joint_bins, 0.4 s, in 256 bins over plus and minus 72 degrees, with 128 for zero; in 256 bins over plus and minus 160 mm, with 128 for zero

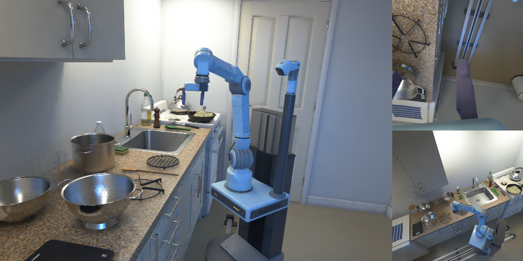R joints -70 -7 -54 78 -55 132 -104, 378 38 372, 3 -1 -100, -94 34 -3, 72. Torso joints 396. Base. Camera 1067 1056 558, -53 -81 -25, -84 54 4

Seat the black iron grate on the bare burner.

141 129 138 128 131 127 202 255 128 128 128 128
